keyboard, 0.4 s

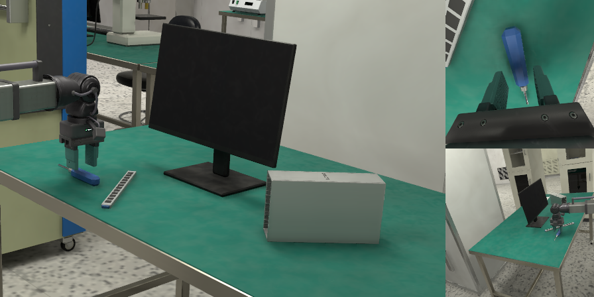R -317 506 1683, 0 100 0, -72 0 -70, 43. Base. Camera 552, 1 26 97, 100 -5 0

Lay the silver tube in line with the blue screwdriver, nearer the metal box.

> r8
